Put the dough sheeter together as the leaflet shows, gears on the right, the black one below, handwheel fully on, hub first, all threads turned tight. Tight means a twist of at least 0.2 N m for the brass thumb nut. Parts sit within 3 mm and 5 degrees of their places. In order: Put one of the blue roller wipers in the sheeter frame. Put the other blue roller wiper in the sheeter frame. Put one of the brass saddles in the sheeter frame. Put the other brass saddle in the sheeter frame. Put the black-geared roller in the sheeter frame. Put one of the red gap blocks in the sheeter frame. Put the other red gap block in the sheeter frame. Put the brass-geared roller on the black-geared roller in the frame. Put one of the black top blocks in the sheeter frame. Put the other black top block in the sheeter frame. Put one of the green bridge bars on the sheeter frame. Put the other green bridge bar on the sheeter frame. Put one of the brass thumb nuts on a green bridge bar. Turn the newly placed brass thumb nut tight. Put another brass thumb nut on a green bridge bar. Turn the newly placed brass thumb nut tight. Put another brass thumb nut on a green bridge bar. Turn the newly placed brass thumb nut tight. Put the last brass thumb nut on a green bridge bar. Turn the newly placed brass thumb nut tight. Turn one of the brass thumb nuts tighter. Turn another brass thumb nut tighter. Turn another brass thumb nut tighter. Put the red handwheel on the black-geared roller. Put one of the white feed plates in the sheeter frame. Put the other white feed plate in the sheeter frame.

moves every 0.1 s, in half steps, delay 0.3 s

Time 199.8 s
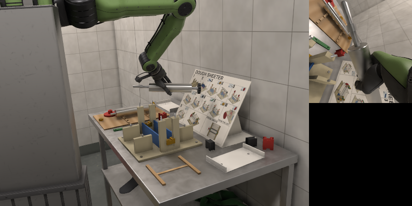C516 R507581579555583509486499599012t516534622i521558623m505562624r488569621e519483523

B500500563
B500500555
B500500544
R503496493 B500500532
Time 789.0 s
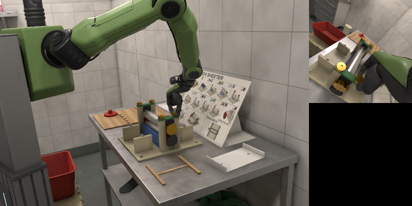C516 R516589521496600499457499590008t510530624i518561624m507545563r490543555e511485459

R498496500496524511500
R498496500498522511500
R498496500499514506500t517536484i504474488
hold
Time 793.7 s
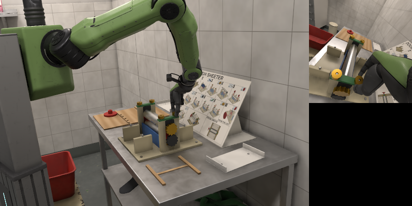C516 R516589522487599498479499598015t515523624i515563625m506543573r490540566e511486457

Rm500500497r500500497
Ri501492498
Rm500500497r500500497
Rt501507499m500500497r500500497
Rm500500497
Rm500500497r500501497
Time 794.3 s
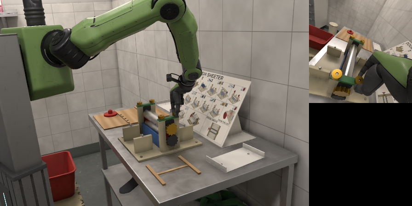C516 R516589522487599498479499598012t515525624i515561625m506543571r490540563e511486457

hold
Rm500500497r500501498
hold
Rm500501498r500501498
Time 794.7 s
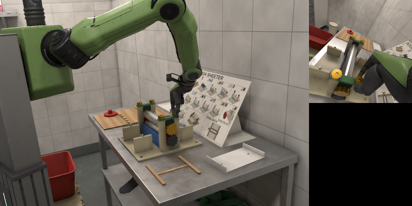C516 R516589522487599498479499598012t515525624i515561625m506544568r490540560e511486457

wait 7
Rt502516496i503484495m500500501r500500501
Rt500502499i500499499m500500502
Rt500495500i500505500m500500503r500499502
Rt496495500i504504500r500499502
Rt490499500i510501500m500500502r500499503
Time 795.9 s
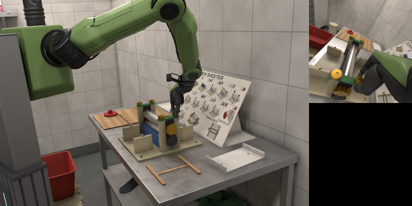C516 R516589522487599498479499598013t515525624i516561626m506545565r490542557e511486457

Rt485504500i513496500m500500502
Rt486508500i511493500r500500502
Rt495509500i505492499m500500502
Rt505513499i496488497r500500501
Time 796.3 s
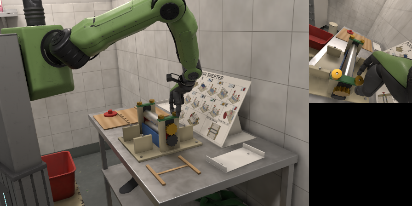C516 R516589522487599498479499598016t505523624i526563626m506545568r490541560e511486457

Rt513516498i491484495
Rt516511499r500500501
Rm500500501
Ri494488495
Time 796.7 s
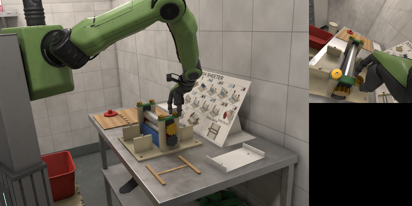C516 R516589522487599498479499598002t501532624i528554625m506545570r490541561e511486457

R498500498i493488494
R498500498500502500500t515511498
Rt516512497
Ri495487494
Rt517513497
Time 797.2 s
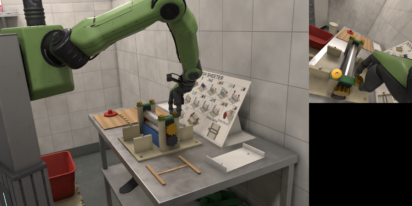C516 R516589522487599498478499598004t501531624i526555625m506545571r490541562e511486457

Rt517514497r500500501
Rt508496501i497504500
Rt507494501i498507500
Rt503494500i500509500
Rt499497500i502504500
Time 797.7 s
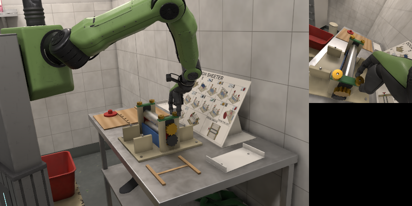C516 R515589522487599498479499598006t502529623i524555625m506545571r490541563e511486457

Rt495500500i505500500
Rt492504500i507496500
Rt491506500i507495500
Rt496506500i504494500
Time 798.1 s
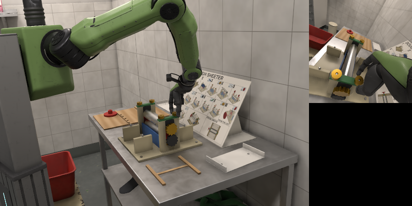C516 R516589522487599498479499598017t508523624i523563625m506545571r490541563e511486457

Rt503509500i498491499
Rt511514499i492485496
Rt513516498i490483494
Rt515510499i493488495
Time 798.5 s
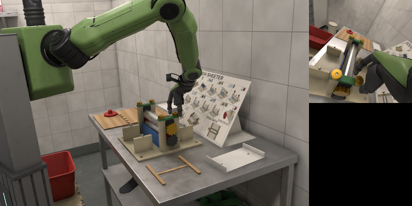C516 R516589522487599498479499598007t499529624i531557625m506545571r490541563e511486457

hold
hold
Rt515510498i493488494
hold
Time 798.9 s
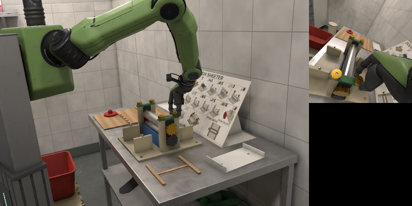C516 R516589522487599498479499598002t502532624i528553625m506545571r490541563e511486457

Rt515511497
Ri493487493
Rt516512497
Ri495487494
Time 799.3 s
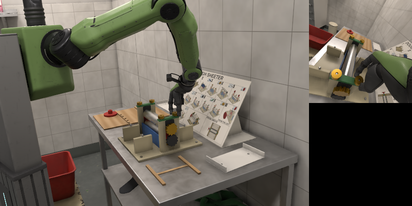C516 R516589522487599498479499598004t502531624i527554625m506545571r490541563e511486457

Rt512513498i497489495
Rt503505499i500499498
Rt498496500i502507500
Rt499495500i502507501
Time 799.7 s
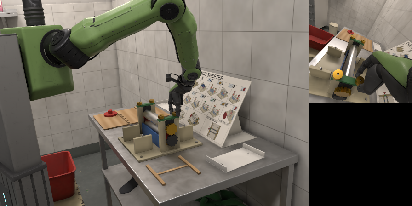C516 R515589521487599498479499598007t506528624i524555625m506545571r490541563e511486457

Rt502494500i499506501
Rt506495500i494504500
Rt509497500i492503500
Rt499500500i501500500
